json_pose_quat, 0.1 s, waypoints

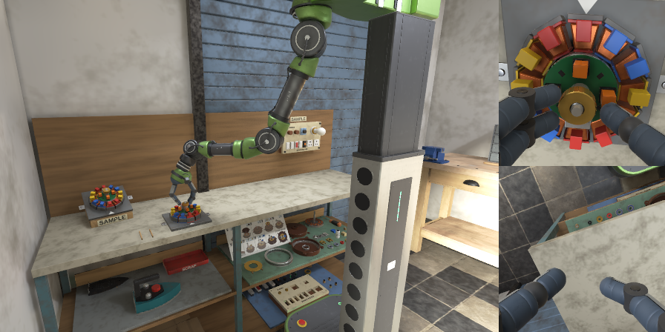R 268 -477 319, 0 0 -100, 24 97 0, 66, tips 0 -21 146, 12 104 128, -12 21 147. L 430 608 90, 0 -6 -100, 3 100 -6, 30, tips 0 23 145, 12 -24 147, -12 -25 147. Base. Camera -700 905 519, 85 -48 -23, -49 -87 -1
{"right": {"position": [0.268, -0.477, 0.319], "rotation": [0.002, 0.123, 0.992, 0.002], "gripper": 0.066, "thumb": [0.000, -0.021, 0.146], "index": [0.012, 0.104, 0.128], "middle": [-0.012, 0.021, 0.147]}, "left": {"position": [0.430, 0.608, 0.090], "rotation": [0.000, 0.014, 1.000, -0.028], "gripper": 0.030, "thumb": [0.000, 0.023, 0.145], "index": [0.012, -0.024, 0.147], "middle": [-0.012, -0.025, 0.147]}, "base": [0.000, 0.000, 0.000]}

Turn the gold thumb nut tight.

{"right": {"rotation": [0.001, 0.120, 0.993, 0.003]}, "left": {"position": [0.428, 0.608, 0.093], "rotation": [0.006, -0.309, 0.951, -0.021], "gripper": 0.032, "thumb": [0.000, 0.024, 0.145], "middle": [-0.012, -0.024, 0.147]}}
